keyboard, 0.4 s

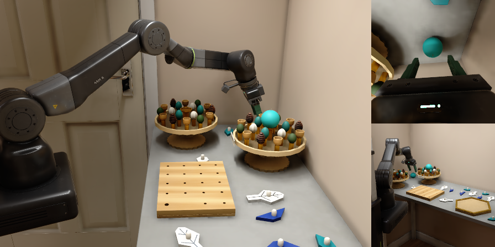R 274 476 1220, 34 94 1, -3 0 100, 69. Base. Camera 559, 0 39 92, 100 1 0

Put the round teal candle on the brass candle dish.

> d1 f28 e1
